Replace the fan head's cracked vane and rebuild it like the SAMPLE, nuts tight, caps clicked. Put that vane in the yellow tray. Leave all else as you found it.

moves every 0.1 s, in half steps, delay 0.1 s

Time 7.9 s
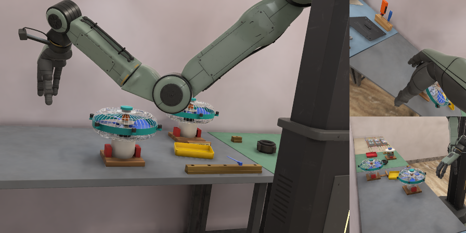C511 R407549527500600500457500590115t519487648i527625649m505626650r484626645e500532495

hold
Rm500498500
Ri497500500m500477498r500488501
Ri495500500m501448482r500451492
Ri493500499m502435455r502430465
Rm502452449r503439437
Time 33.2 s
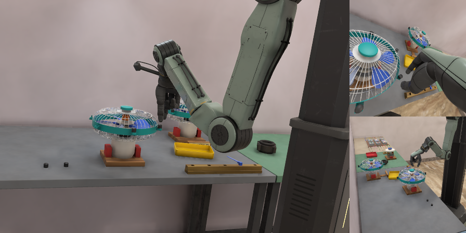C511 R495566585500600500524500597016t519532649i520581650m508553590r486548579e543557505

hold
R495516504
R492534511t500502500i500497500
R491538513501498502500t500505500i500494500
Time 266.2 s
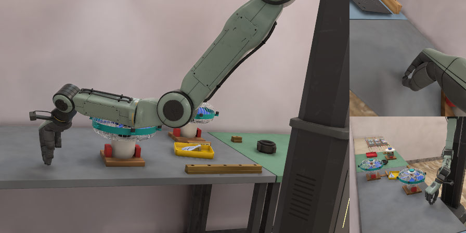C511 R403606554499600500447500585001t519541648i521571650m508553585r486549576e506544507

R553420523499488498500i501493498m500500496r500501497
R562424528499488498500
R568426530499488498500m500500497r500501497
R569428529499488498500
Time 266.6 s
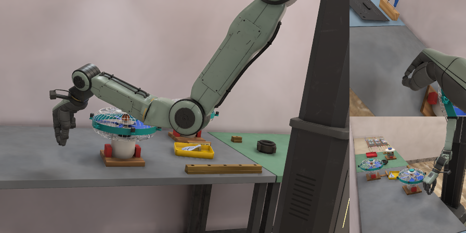C511 R412591558499600500441499581001t519541649i521571650m508553581r486549572e515549508

R570432531499488498500
R573436532499488498500m500501499r500501499
R568444532499490498500
R561458526499492498500
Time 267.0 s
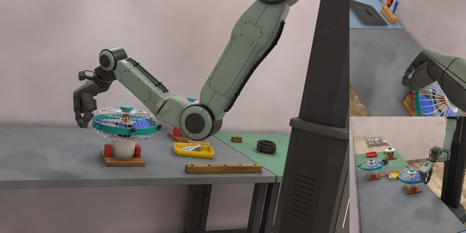C511 R428575564499600500434499575001t519541649i521571650m508553579r486550570e524552509

R543478519499494498500
R526496512
R512502506
hold
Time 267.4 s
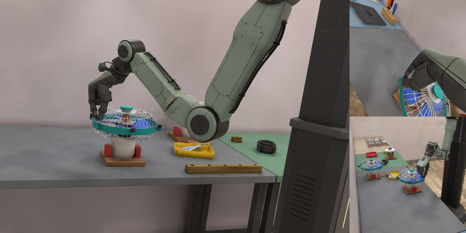C511 R440568569499600500430500571002t519541649i521571650m508554578r486551569e528553511

hold
R497508495501498502500
R495516489
R495516494501500502500
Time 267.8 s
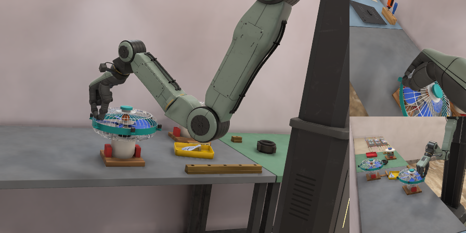C511 R440569569499600500429499571002t519541649i521571650m508554578r486551569e528553510

R496510502
R500508504
R501508506
R499510503
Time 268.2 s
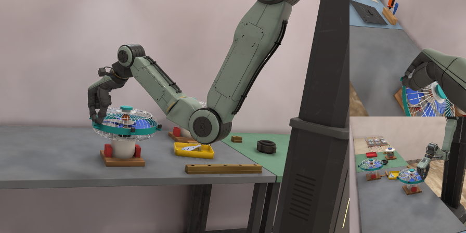C511 R439571569498600500429499571002t519541649i521571650m508554578r486551569e529553510

R500512500
R501508497
hold
hold
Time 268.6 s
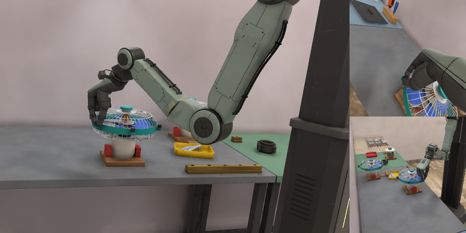C511 R439573569498600500429499571002t520541649i521571650m508554578r486551569e530554509

hold
Rt501503499i501496499
R500500500500498500500t499500500i500499500
Rt500499500i500501500
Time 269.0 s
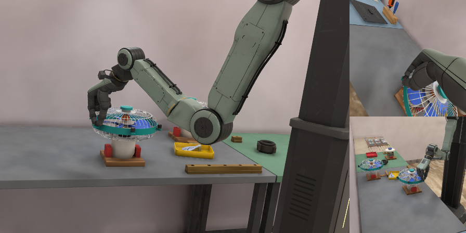C511 R439573569498600500429499571002t520541649i521571650m508554578r486551569e530554509

hold
R501500502500502500500t500499500i500501500
Rt500499500i499501500
R500498500t500495500i499505500m500500501r500500501
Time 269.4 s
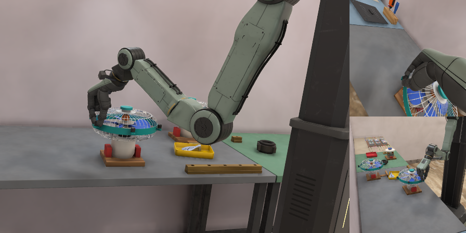C511 R439573569498600500429499571004t520540649i521573650m508554578r486551569e530554509

R500496500500498500500t500492500i499508500m500499505r500499505
R500486500498492501500m500500505r500498507
R500476500498486501500m499501505r500498508
R501476502498476501500m499501504
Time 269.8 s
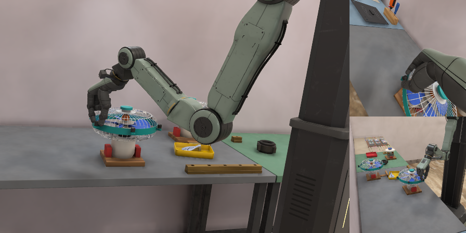C511 R439573569498600500428499570012t519534649i520579650m508553581r486550572e530554510

R501482502497468499500r500500503
R499484503496464500500m500500503r500500502
R499484503496462500500
R500486504496462500500m500500502
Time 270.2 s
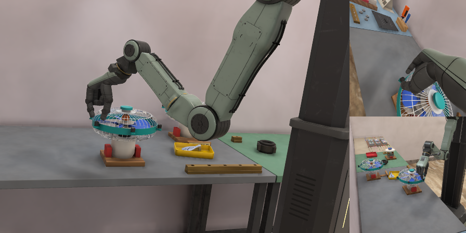C511 R439567569498600498414500551017t519532649i520581651m508554586r486549579e528552514

R500486504496464502500
R499486503496464502500m500499502
R499486503496464500500
R500486504496464500500
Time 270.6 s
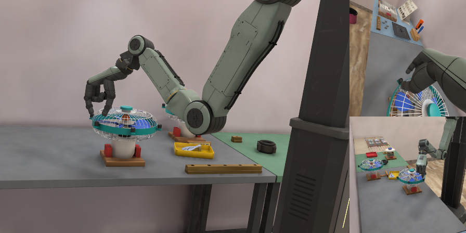C511 R439564570499600495403500524017t519532649i520581651m508553588r486548580e526550520

R500486504496464500500m500500501
R500484504496464500500
R498484505496464500500
R498486505496468500500
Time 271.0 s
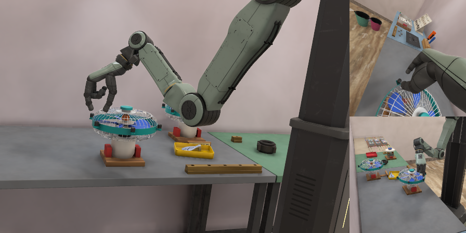C511 R439561570501600492400500496016t519532649i520581651m508553589r486548580e522546528

R500488504497474499500
R499492503498486501500
hold
hold
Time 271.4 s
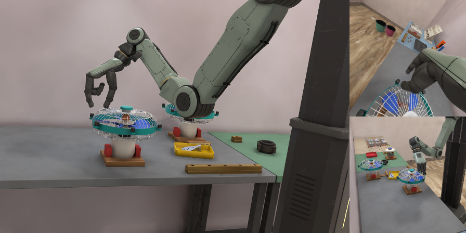C511 R439559571502600490403500477016t519532649i520581651m508553589r486548580e518542533

hold
Rt518507500i500508501m500499505r500500501
Rt547528491i501545496m498511536r500499519
Rt560551473i506572481m496562560r496531556
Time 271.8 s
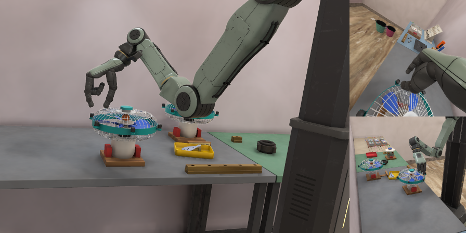C511 R439559571502599490403500477016t520532649i520582651m508553589r486548580e518542533

Rt544567454i510571471m495615537r492592556
Rt505569447i511547471m500614500r492617521
Rt492545463i509522481r495592485
Rt487522482i505505495r499540478
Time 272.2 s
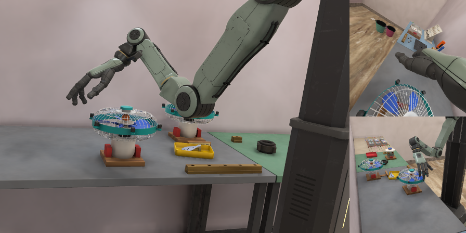C511 R439559571502599490403500477039t585601606i529662626m503656644r479628644e518542533

Rt493502500i498492508m500500499r500512490
Rt495485511i490456530m499455521r501477515
Rt488467516i488417533m500397507r504421519
Rt475453511i494408520m502387465r508386481
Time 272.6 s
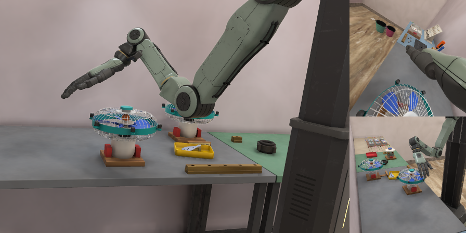C511 R439559571502599490403500477024t570619594i529657631m505667636r478665625e518542533

Rt462446497i499431502m503424442r507409441
Rt471464492m502474454
Ri500490497
Rt488490496i500502501m500499495r500500492
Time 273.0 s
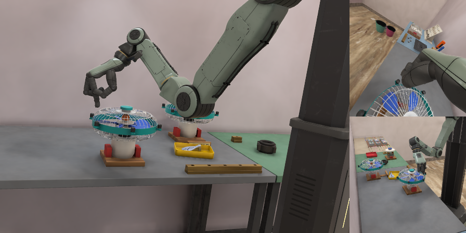C511 R439559571502599490403500477000t541563602i524554648m507553595r486548588e518542533

R500502500t490493497i498508503
R500514500500498500500t490493498i498509501
R500526500t490491499
R500534500500496500500t491491499i498511501
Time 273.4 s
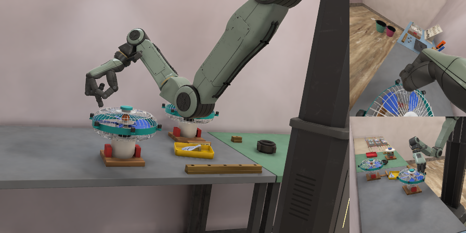C511 R439560571502599490403500477000t540562601i525547645m507553590r486548580e518542533

R500532500t491493498i498510502
R500520500t496496498i499504501
Rt497498497i499501501
Rt498498497i499501502
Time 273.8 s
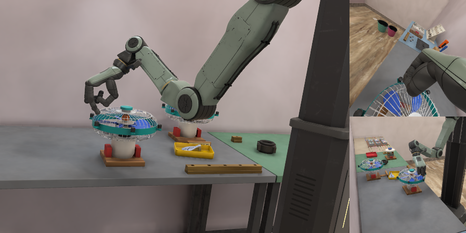C511 R439566571502599490403500475000t531554601i524558646m507552590r486548580e519543532

Rt499500498
R502502499
R505512496i500499500
R505520493499498498500i499502501
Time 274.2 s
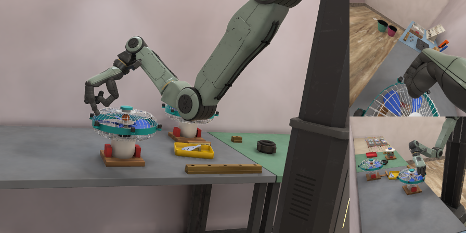C511 R439566571502599490403500475000t528552597i523559648m507552590r486548580e520543532

R504520494t499501499i500501502
R501518497500500500500
R503526501i501497500
R505534502i500497499
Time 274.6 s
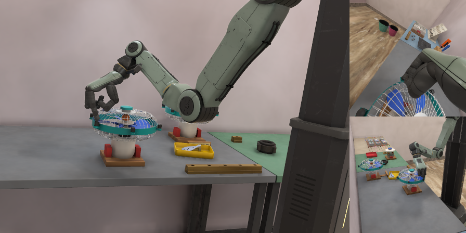C511 R439570570503599490403500474000t527553597i523561650m507552590r486548580e521544530

R510548502
R511558504i500498499
R511560504i499501501
hold
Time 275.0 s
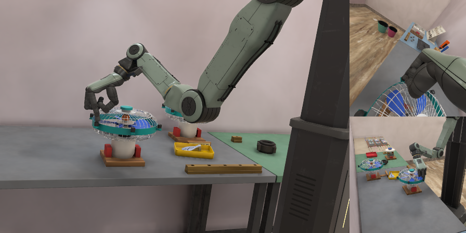C511 R439571570500600490404497474000t527552597i523557648m507552590r486548580e521545530

hold
R513560505i499500500
R515558504i500499500
R512540503i500498500
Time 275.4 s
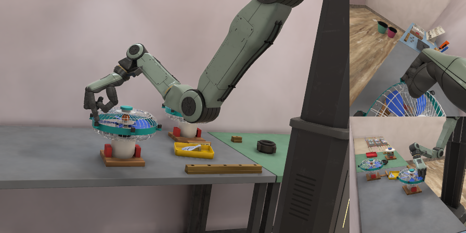C511 R439571570499599490404496474000t527553596i523556648m507552590r486548580e521545530

R508518503500502491500i500501500
R504494503501506493500
R503470505502510495500
R495446513502522499500i500498500
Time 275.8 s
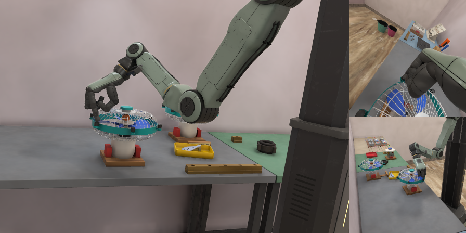C511 R439571570502599489403499475000t527553596i523559649m507552590r486548580e521545530

R492442524502532499500
R489458536500536500500
R484472545500536500500i500501500
R484482550500536500500
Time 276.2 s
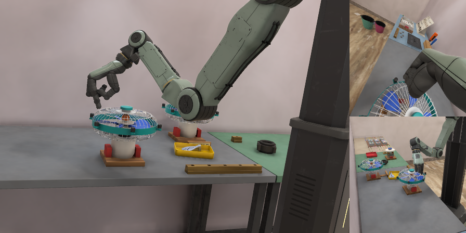C511 R438560576500599489400500498000t527553596i523556648m507552590r486548580e520543532

R487488551502538499500
R488492550502538499500
R488496550503536501500
R487506551503536501500
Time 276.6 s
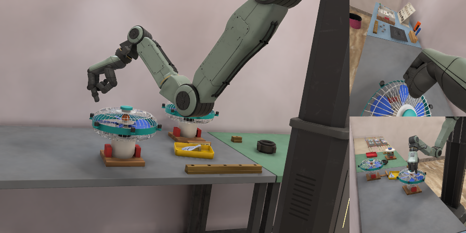C511 R435557587498599489403501526000t527553596i523558649m507552590r486548580e517541535

R486514549500536500500
R487526546500536500500
R489536541503536501500
R493538523503528501500
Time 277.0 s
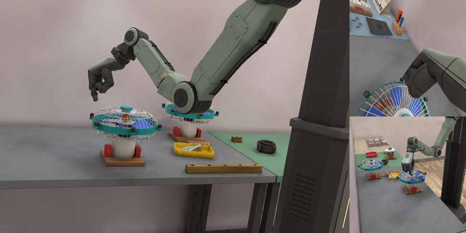C511 R432559598495599490414501551000t527553596i523558649m507552590r486548580e516540536

R497534508503520501500
R498520501
hold
hold
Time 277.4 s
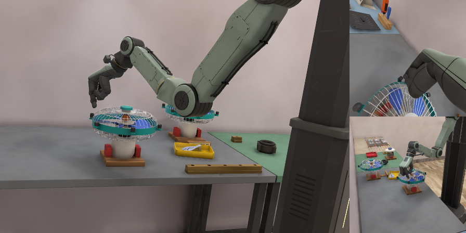C511 R430566601493599492423500564000t527553596i523558649m507552590r486548580e516541533

hold
hold
R496512497
R495522494499502498500
R496524495
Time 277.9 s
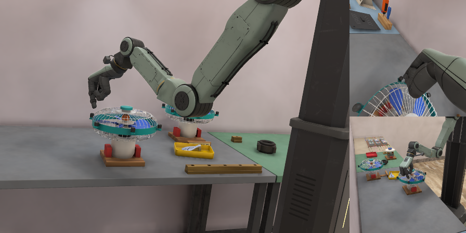C511 R430567601493599492423500564000t527553596i523558649m507552590r486548580e517541533

R498520496
R503524496
R505534497i499505502
R506546495i499505502
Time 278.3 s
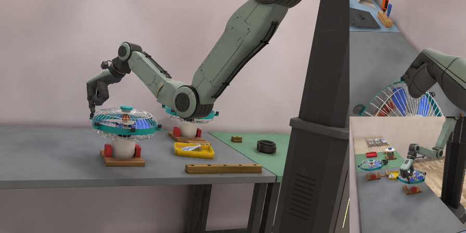C511 R430571600494599492424501565000t527553596i523557648m507552590r486548580e517542532

R510558493i499504502
R510560493i499503501
Ri499503501
R508560494i499504501
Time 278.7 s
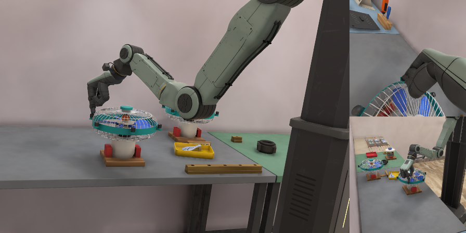C511 R430571600490599494424497565000t527552597i524554648m507552590r486548580e518543531

Ri499504501
R508556494i499504501
R506542495i499508503
R503522496i498509503
R502500499i499506502
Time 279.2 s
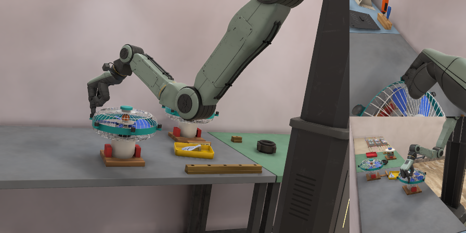C511 R430571600491599493424497565000t527551597i524554648m507552590r486548580e518543531

R501478502498502496500i499506502
R508458512499506498500
R519446522500510500500i500499500
R537456540500516500500i500497499
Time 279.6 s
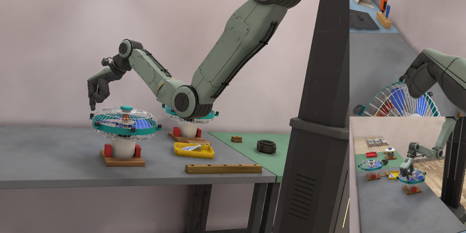C511 R430567601493599492425501567000t527553596i523562650m507552590r486548580e516542533

R552474557500518500500i501496499
R559492567500516500500
R561504571501512497500
R558514565501506497500
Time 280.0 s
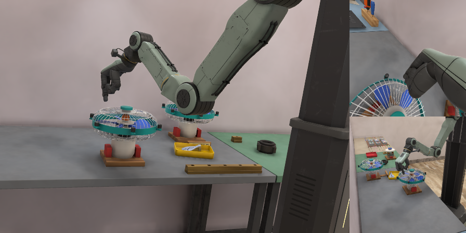C511 R441560613492599493434500575000t527553596i523558649m507552590r486548580e519540538

R552522557500502500500
R536526538
R518524520
R508514507
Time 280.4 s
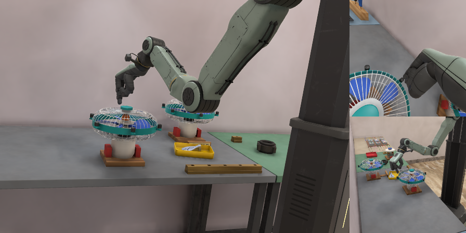C511 R451564624492599492436501577000t527553596i523558649m507552590r486548580e523539542

hold
hold
hold
R494512496
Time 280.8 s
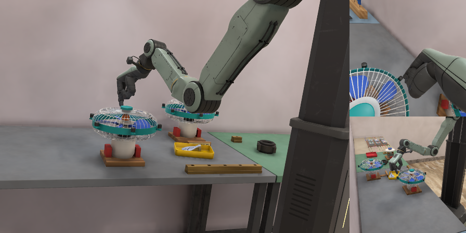C511 R453566626492599493436501577000t527553596i523558649m507552590r486548580e524539542

R490524494503500501500
R493524495
R498518496
R503526496
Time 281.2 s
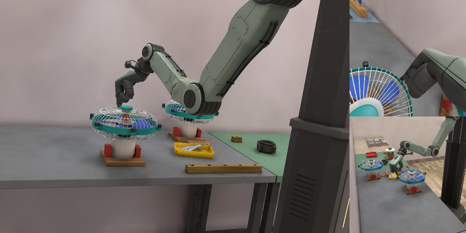C511 R451569625492599494436500577000t527553596i523558649m507552590r486548580e524541541

R505538496
R508550494i499501500
R509562491i499502501
R507564492
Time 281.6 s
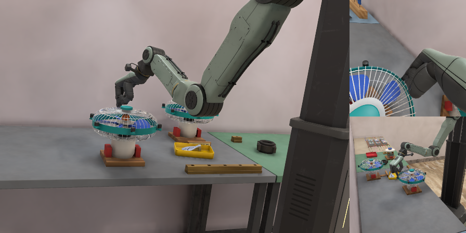C511 R451571625490599496436496577000t527553597i524556648m507552590r486548580e525541539

hold
Ri499504501
Ri499504501
R510560489i499504501
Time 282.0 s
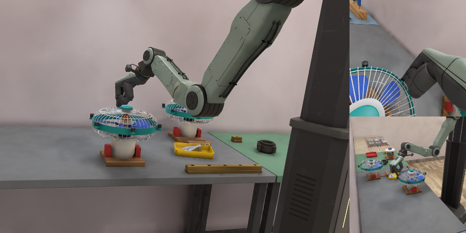C511 R451571626488599497436495577000t527553596i524554648m507552590r486548580e525542539

R508542489i499503501
R505522493i499504502
R503498496495502494500
R506474499496508495500i499503501
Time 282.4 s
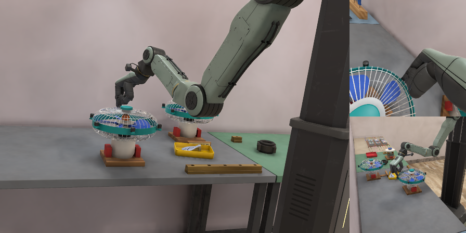C511 R451571625490599495436497577000t527553596i523557649m507552590r486548580e525542540

R521450497499518498500i500501500
R538436491499528498500i500499500
R550446485499534498500
R557458486500538500500i500498499
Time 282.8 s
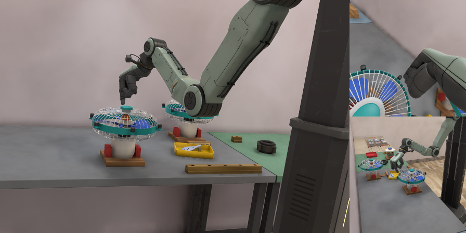C511 R456562624491599495447500585000t527553596i523559649m507552590r486548580e525542539

R562474486499538498500i500499500
R564484485499538498500
R566500484499538498500
R566516484499538498500
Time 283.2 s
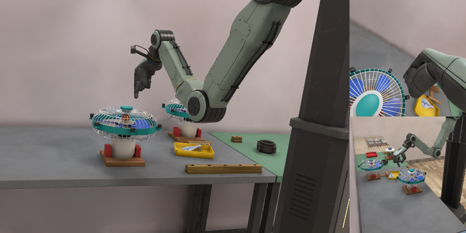C511 R469555621489599498473499596000t527553596i523558649m507552590r486548580e528545534

R563534483499538498500
R555544485499534498500
R538544491499526498500
R521536497499518498500
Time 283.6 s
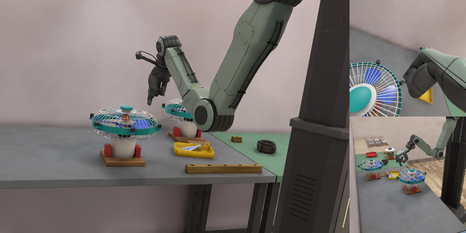C511 R482561617489599500501500600000t527553596i523558649m507552590r486548580e534550526

R508520498499510498500
hold
R500502500
hold
